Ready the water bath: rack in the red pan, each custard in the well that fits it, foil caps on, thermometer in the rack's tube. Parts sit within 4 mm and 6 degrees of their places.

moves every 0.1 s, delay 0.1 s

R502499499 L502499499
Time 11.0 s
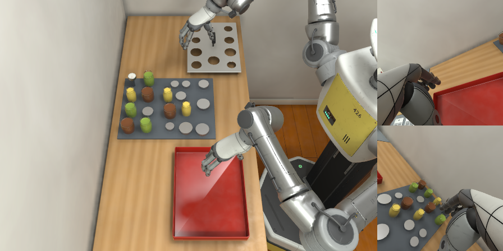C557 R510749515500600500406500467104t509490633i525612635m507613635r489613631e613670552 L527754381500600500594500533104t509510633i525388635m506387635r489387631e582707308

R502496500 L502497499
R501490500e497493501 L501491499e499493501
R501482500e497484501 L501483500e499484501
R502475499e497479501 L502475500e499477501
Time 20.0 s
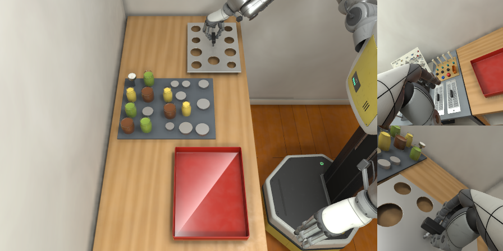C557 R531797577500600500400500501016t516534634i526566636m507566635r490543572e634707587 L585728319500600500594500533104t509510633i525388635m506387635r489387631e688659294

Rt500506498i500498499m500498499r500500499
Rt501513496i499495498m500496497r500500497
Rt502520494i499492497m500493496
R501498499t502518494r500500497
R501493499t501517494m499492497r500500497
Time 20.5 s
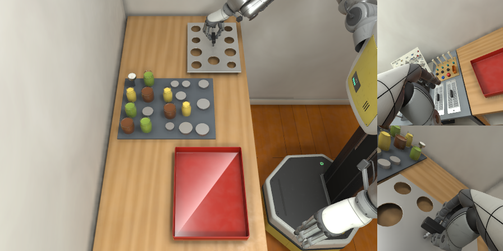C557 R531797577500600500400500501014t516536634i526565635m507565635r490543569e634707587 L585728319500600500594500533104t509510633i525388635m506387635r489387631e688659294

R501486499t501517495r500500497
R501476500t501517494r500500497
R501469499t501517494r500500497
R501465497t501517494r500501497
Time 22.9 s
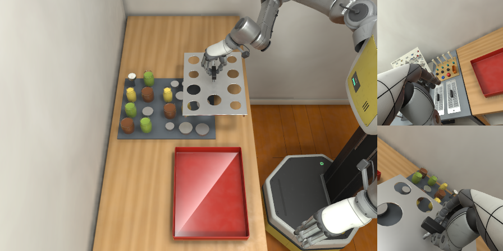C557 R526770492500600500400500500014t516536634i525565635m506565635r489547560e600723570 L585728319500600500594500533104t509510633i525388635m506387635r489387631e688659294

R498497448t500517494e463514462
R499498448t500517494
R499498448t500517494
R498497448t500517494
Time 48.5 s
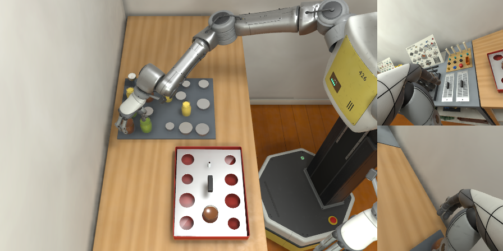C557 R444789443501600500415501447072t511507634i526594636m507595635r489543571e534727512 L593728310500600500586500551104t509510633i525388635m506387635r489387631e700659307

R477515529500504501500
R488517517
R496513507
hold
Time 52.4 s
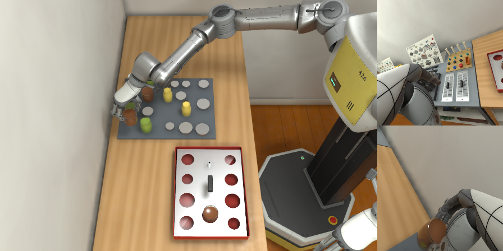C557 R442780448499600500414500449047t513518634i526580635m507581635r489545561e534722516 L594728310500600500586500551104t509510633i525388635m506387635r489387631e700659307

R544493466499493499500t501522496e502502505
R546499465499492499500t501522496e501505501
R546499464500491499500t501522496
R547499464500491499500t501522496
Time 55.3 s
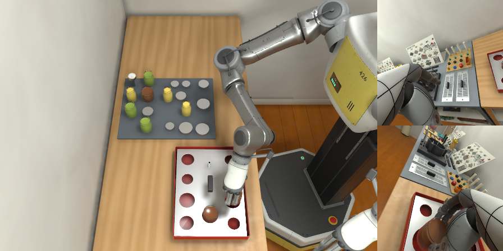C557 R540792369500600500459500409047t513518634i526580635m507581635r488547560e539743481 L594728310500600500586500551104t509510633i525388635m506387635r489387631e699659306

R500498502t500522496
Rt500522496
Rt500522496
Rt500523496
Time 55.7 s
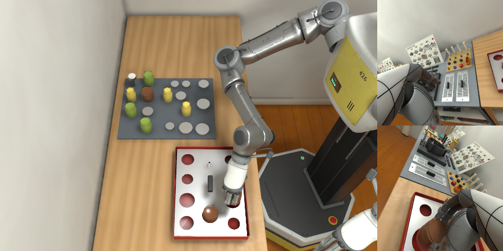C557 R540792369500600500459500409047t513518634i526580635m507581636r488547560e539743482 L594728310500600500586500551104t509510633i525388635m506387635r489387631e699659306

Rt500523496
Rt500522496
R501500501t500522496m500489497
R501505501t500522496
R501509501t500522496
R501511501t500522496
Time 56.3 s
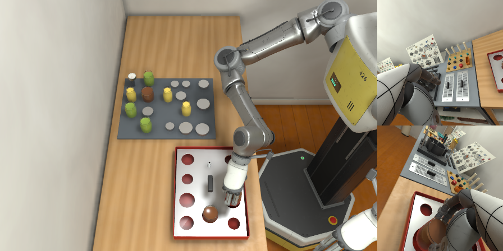C557 R540794369500600500459500409047t513518634i526580635m507581636r488547560e540744481 L594728310500600500586500551104t509510633i525388635m506387635r489387631e699659306

R501511501t500522496
R501510502t500522496
R501511502t500522496
R501513502t500522496
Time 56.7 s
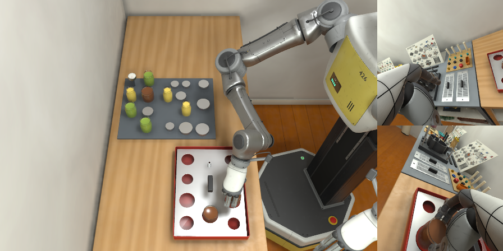C557 R540799369500600500459500409047t513518634i526580635m507581636r488547560e541747481 L594728310500600500586500551104t509510633i525388635m506387635r489387631e699659306

R501513501t500522496
R501509501t500522496
R501504501t500522496
Rt500522496
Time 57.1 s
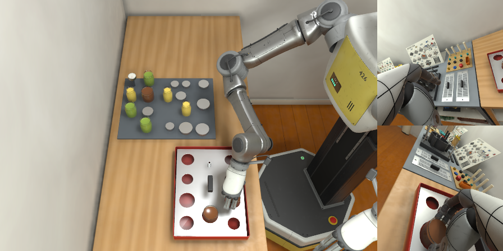C557 R540804369500600500459500409047t513518634i526580635m507581636r488547560e543750482 L594728310500600500586500551104t509510633i525388635m506387635r489387631e699659306

Rt500522496
Rt500522496
Rt500522496
Rt500511498i499494499m500494498
Rt500501500i500499500m500499500
Rt500499500i500501500m500501500
hold
Rt500500499i500501500m500501500
Rt500499500i500501500m500501500
Rt499496500i500505500m500505500
Rt499493500i500509500m500509500r500498505
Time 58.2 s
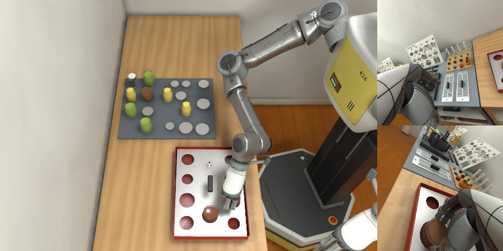C557 R540804369500600500459500409053t513514634i526582635m507583636r488547560e543750482 L594728310500600500586500551104t509510633i525388635m506387635r489387631e699659306

R501494501t499492500i499511500m500511500r500499505e497494498
R501485501t499495500r501499506e494488498
R498475506t500498500r501499505
R493467513r500499505
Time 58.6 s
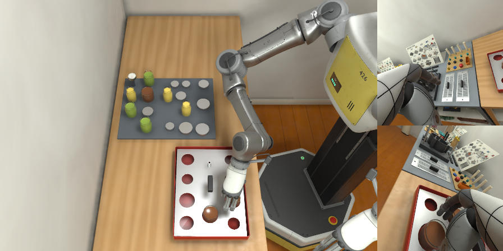C557 R540802369500600500459500409071t511507634i526593635m507594636r489545566e542748482 L594728310500600500586500551104t509510633i525388635m506387635r489387631e699659306

R485465524500501500500i500501500r500499504
R478470534500502500500r500499502
R472478543501503500500
R470485547501503500500
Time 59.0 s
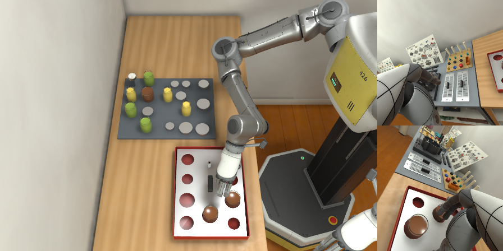C557 R533788380500600499457499410072t511507634i526595635m507595636r489544571e537741490 L594728310500600500586500551104t509510633i525388635m506387635r489387631e699659306

R469490547500503499500e496483543
R469494547500504499500
R469496547500504500500
R469498547501504500500
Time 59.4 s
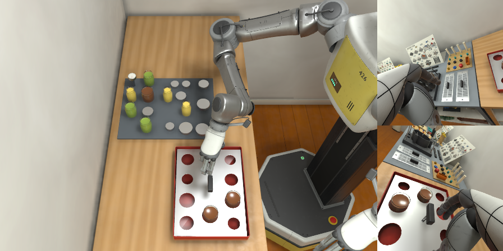C557 R520784399500600499453500412072t511507634i526595635m507595636r489544571e536734508 L594728310500600500586500551104t509510633i525388635m506387635r489387631e699659306

R469499548501504500500
R469499547500505500500
R469499547500505500500e508485534
R469499548500504500500
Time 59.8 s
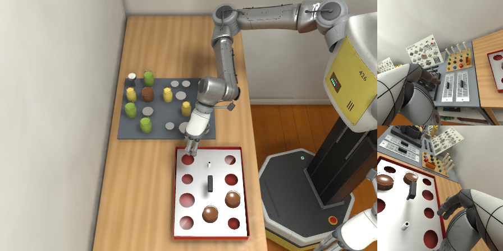C557 R508784416500600500448500414072t511507634i526595635m507595636r489544571e539730525 L594728310500600500586500551104t509510633i525388635m506387635r489387631e699659306

R469499548500504500500
R469500547500505500500
R469499547500505500500
R469500547500505500500
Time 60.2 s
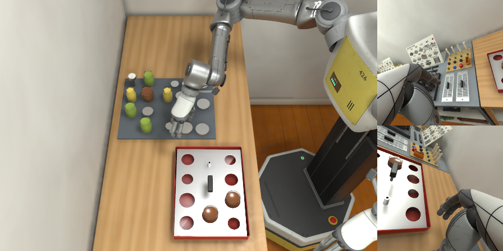C557 R493784437500600500442500418072t511507634i526595635m507595636r489544571e543724538 L594728310500600500586500551104t509510633i525388635m506387635r489387631e699659306

R469501547501504500500
R469501548501504500500
R469501547500504500500e506487513
R470502547500505500500e505487511
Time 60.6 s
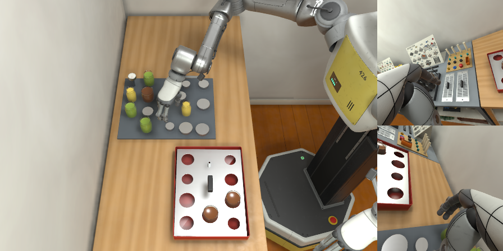C557 R482785454500600500438500421072t511507634i526595635m507595636r489544571e546719546 L594728310500600500586500551104t509510633i525388635m506387635r489387631e699659306

R469502547500505501500
R469503547500504501500
R470505546500503501500
R470508546501503500500
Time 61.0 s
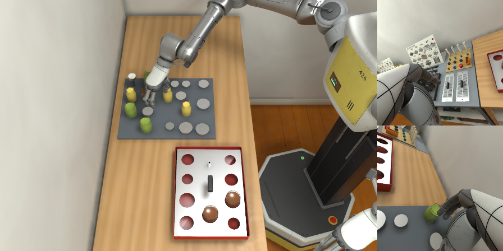C557 R467786475500600499433500426072t511507634i526595635m507595636r489544571e549715550 L594728310500600500586500551104t509510633i525388635m506387635r489387631e699659306

R471511544501503500500
R473515540500503500500
R480518530500502501500
R490519518
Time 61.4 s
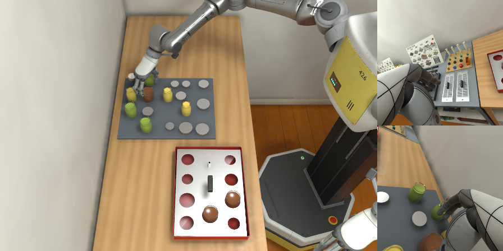C557 R455792493501600499430500428072t511507634i526595635m507595636r489544571e548716549 L593728310500600500586500551104t509510633i525388635m506387635r489387631e699659306

R497514507
hold
hold
hold
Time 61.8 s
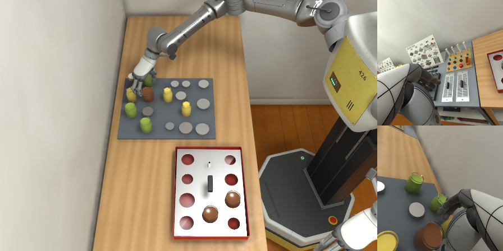C557 R454797496500600500430500428072t511507634i526595635m507595636r489544571e547720547 L593728310500600500586500551104t509510633i525388635m506387635r489387631e699659306

hold
R501500500
R501500499
hold
hold
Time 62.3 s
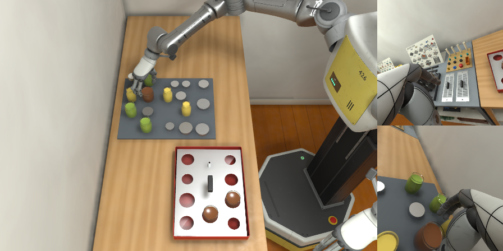C557 R454797496500600500430500428072t511507634i526595635m507595636r489544571e547720547 L593728310500600500586500551104t509510633i525388635m506387635r489387631e699659306

hold
R501506501t501505501i500497500m500497500
R501513502t501506501i500495500m500495500
R501515502i500495500m500495499
R501511501t501503500i500495500m500495500
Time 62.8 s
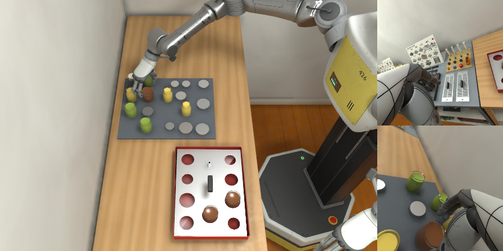C557 R454800496500600500430500428066t512510634i525592635m507592636r489544571e547722546 L594728310500600500586500551104t509510633i525388635m506387635r489387631e699659306

R501506500t500503500i500495500m500495500
Ri500495500m500495500
Rt501503500i500495500m500495500
Rt501503500i500495500m500495500
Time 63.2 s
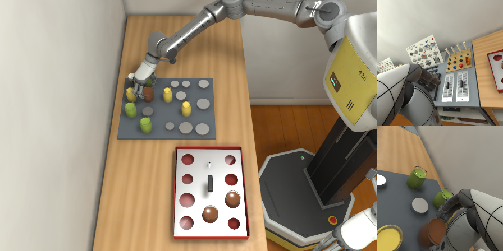C557 R453803496500600500430500428057t513514634i525586635m507587636r489544571e547724545 L593728310500600500586500551104t509510633i525388635m506387635r489387631e699659306

Rt501504500i500495500m500495500
Rt500500499i500495500m500500499
Rt500508499i500497500m500497499
Rt501517498i499494499m500493498r500500497
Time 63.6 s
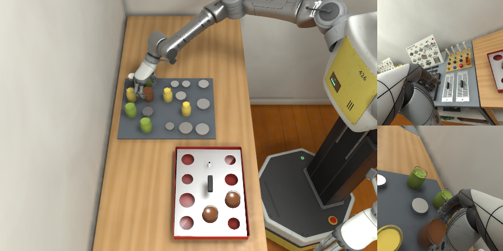C557 R453803496500600500430500428051t513515634i526581636m507582635r489544571e547724545 L593728310500600500586500551104t509510633i525388635m506387635r489387631e699659306

Rt502524496i499491498m500490498
Rt501522496r500500497
Rt502523495i499488497m499488497r500500497
R501498500t502522496i499488498r500500497e499497498
R501491500t501522496r500500497e497494499
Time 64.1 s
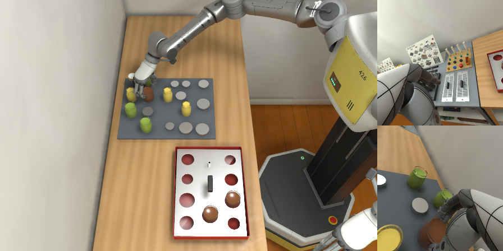C557 R454803496500600500430500428047t513518634i526581635m507581635r489544567e547724545 L593728310500600500586500551104t509510633i525388635m506387635r489387631e699659306

R502483499t502523496r500501497e498490502
R504473492t502523496r500501497
R507467484t502523496r500501497
R512466470500498500500t501523495m500489497r500501498
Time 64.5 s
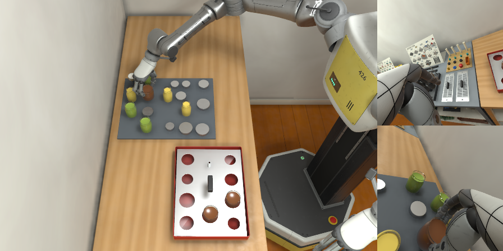C557 R454798495500600500430500429047t513518634i526580635m506581635r489544563e547720547 L593728310500600500586500551104t509510633i525388635m506387635r489387631e699659306

R515470460500497500500t501523495
R518478452500496499500t501523496r500502499
R518483450500496499500t501523496
R519487449500496500500t501523496e491497486
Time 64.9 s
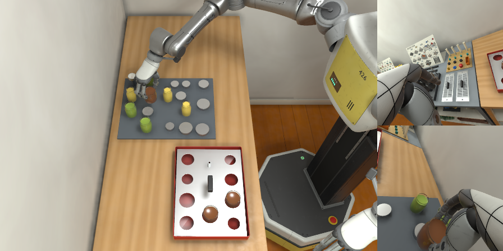C557 R459786479500600500433500426047t513518634i526580635m507581635r489546561e546715547 L594728310500600500586500551104t509510633i525388635m506387635r489387631e699659306

R519489448499496500500t501523496i498489498e490500483
R520492448499495500500t501523496e488503479
R520494448499495500500t501523495e488506477
R519495448500495500500t501523495e487505474
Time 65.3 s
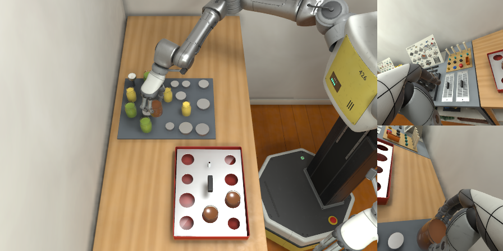C557 R466783461500600500436500423047t513518634i526580635m507581635r489547560e542715540 L593728310500600500586500551104t509510633i525388635m506387635r489387631e699659306

R519497449500495500500t501523495e487505472
R519497449500495500500t501523496
R520498448499495500500t501523496
R520498448499495500500t501523496
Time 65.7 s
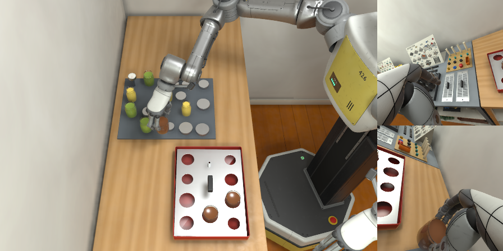C557 R473781439500600500442501419047t513518634i526580635m507581635r489547560e537717530 L593728310500600500586500551104t509510633i525388635m506387635r489387631e699659306

R519499449499495500500t501523496
R519499449500495501500t501523496
R519500449500495501500t501523495
R519500449499495500500t501523495e493504459
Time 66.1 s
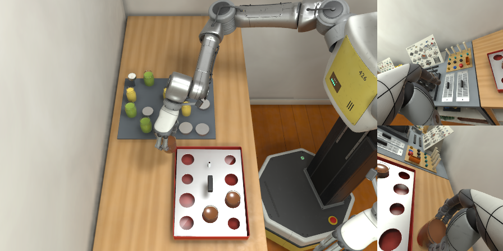C557 R482782415500600500449500414047t513518634i526580635m507581635r489547560e533721516 L593728310500600500586500551104t509510633i525388635m506387635r489387631e699659306

R520501449499495500500t501523495e495504458
R520502449500495500500t501523496e497505455
R519503450500496501500t501523496e499506454
R519506451499497501500t501523496e501506454
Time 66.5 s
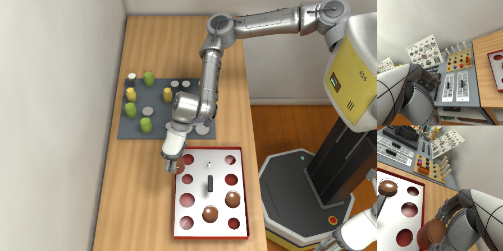C557 R488782396500600500454500411047t513518634i526580635m507581635r489547560e531722498 L593728310500600500586500551104t509510633i525388635m506387635r489387631e699659306

R518508454499497501500t501523496e504508456
R515511462499497500500t500523496
R511514473t500523495
R506515486t500523495
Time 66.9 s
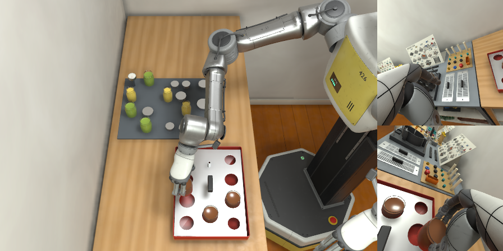C557 R496787374501600500459500409047t513518634i526580635m507581635r489547560e532725481 L594729309500600500586500551104t509510633i525388635m506387635r489387631e699659306

R503514496t500523495
R501508502500500501500t500523496
Rt500523496
Rt500523496
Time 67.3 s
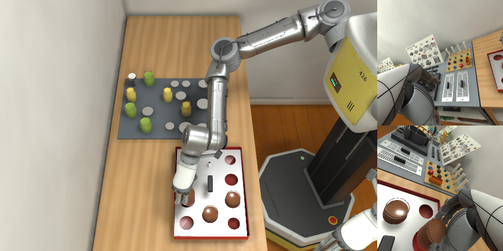C557 R497793370500600500460500409047t513518634i526580635m507581635r489547560e534729477 L593728310500600500586500551104t509510633i525388635m506387635r489387631e699659306

Rt500523495
Rt500523495
Rt500523495
Rt500523496
R501498503t500523496
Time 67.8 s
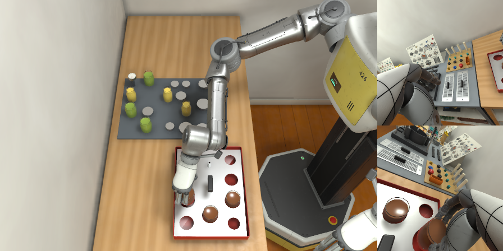C557 R497792370500600500460500408047t513518634i526580635m507581635r489547560e534729477 L594728310500600500586500551104t509510633i525388635m506387635r489387631e699659306

Rt500523496
Rt500523495
Rt500523495m500489497
Rt500523495
R500500501t500523496
R500505501t499523496
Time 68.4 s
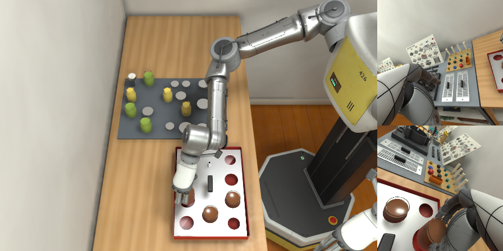C557 R497792370500600500460500408047t513518634i526580635m507581635r489547560e534729477 L594728310500600500586500551104t509510633i525388635m506387635r489387631e699659306

R501509501t499523496
R502510501t499523495
R502510501t499523495
R501510501t499523495
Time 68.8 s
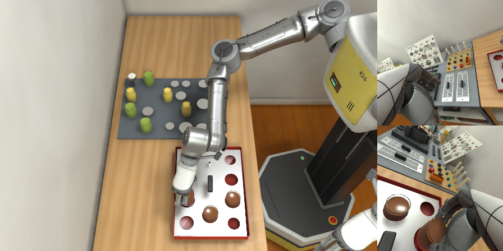C557 R497796370500600500460500408047t513518634i526580635m507581635r489547560e535731477 L593728310500600500586500551104t509510633i525388635m506387635r489387631e699659306

R500511502t499523496
R501513502t499523496
R501513501t499523495
R501509501t499523495
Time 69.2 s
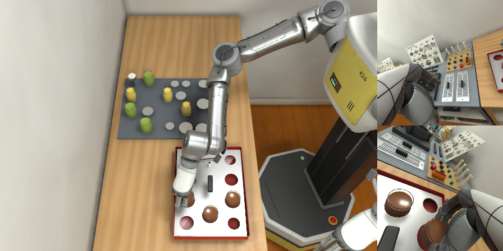C557 R497800370500600500460500408047t513518634i526580635m507581635r489547560e536734476 L594728310500600500586500551104t509510633i525388635m506387635r489387631e699659306

R501504501t499523495
Rt499523496
Rt499523496
Rt499523496
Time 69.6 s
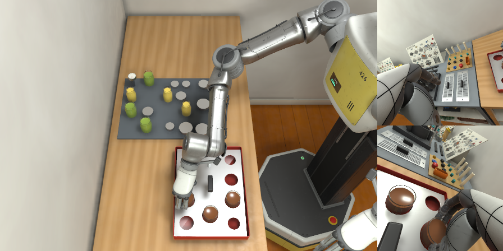C557 R497804370500600500460500408047t513518634i526580635m507581635r489547560e537736475 L594728310500600500586500551104t509510633i525388635m506387635r489387631e699659306

Rt499523495
R501499501t499512498i499494499m500494499
Rt500500501i500500501m500499500
Rt500499500i500501500m500501500
hold
R501499502t500500499i500501500m500501500
Ri500501500m500501500
Rt499496500i500506500m500505500
Rt499494500i500508500m500508500r500498505
R501494501t499496500m500506500
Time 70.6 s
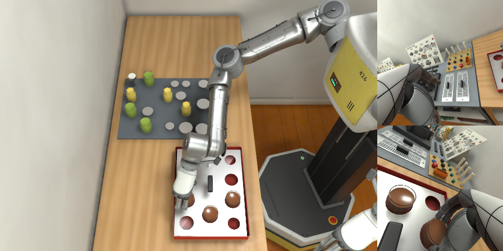C557 R497804370500600500460500409057t512513634i526586636m507586635r489547561e537736475 L594728310500600500586500551104t509510633i525388635m506387635r489387631e699659306

R501485501t500499500r500499506
R499477506t500501500r500499506
R495472514500501500500e491482513
R488473526500502500500r500499503e490481522
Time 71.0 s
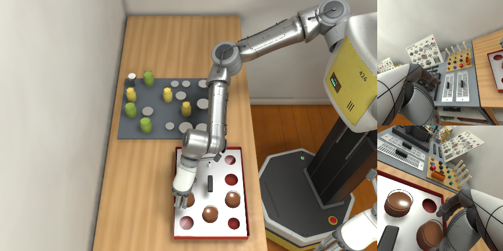C557 R497798371500600500460500409063t512511634i526590636m507590635r489544569e536734477 L594729309500600500586500551104t509510633i525388635m506387635r489387631e699659306

R482477538500503500500e491483530
R478484546500504499500
R476490549500505499500r500500501
R476494550500506499500
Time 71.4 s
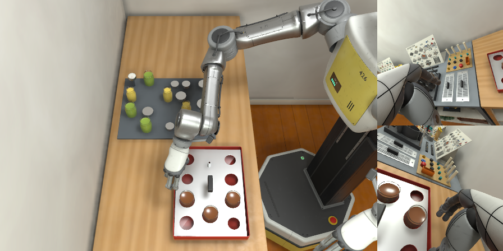C557 R489790387500600500455500411063t512511634i526590636m507590635r489544571e532727489 L594728310500600500586500551104t509510633i525388635m506387635r489387631e699659306

R476495550500506500500
R476496550500506500500
R476498550500506500500
R476498549500507500500e502492527
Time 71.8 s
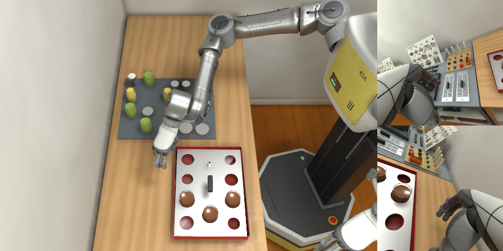C557 R479788407500600500447500415063t512511634i526590636m507590635r489544571e532725505 L594728310500600500586500551104t509510633i525388635m506387635r489387631e699659306

R476500549500507500500
R476500550501506500500
R476501550500506500500
R476501549500506500500
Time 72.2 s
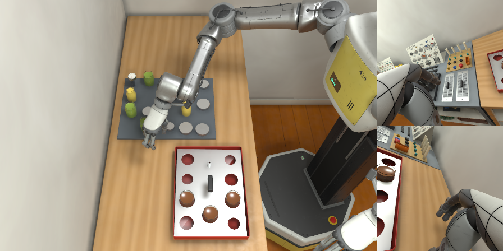C557 R468789427500600500440500420063t512511634i526590636m507590635r489544571e534723517 L594728310500600500586500551104t509510633i525388635m506387635r489387631e699659306

R476503549500506500500
R477505547500505500500
R478508545500504500500e503498510
R484510534501503500500e501499504
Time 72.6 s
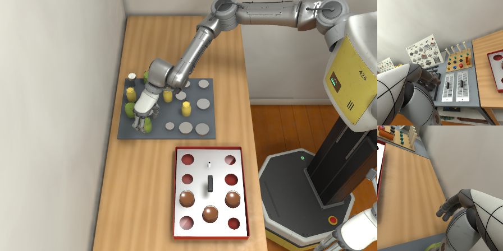C557 R458791446500600499434500425063t512511634i526590636m507590635r489544571e537722525 L594728310500600500586500551104t509510633i525388635m506387635r489387631e699659306

R491513520
R497511508
R500505503
hold
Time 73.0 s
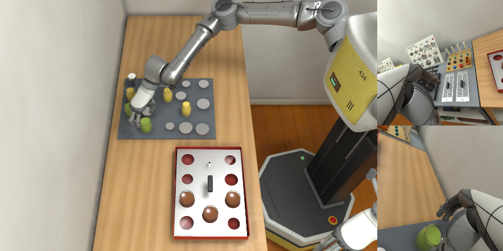C557 R454795454500600500433500426063t512511634i526590636m507590635r489544571e537723527 L593728310500600500586500551104t509510633i525388635m506387635r489387631e700659306

hold
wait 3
R501500500
hold
hold
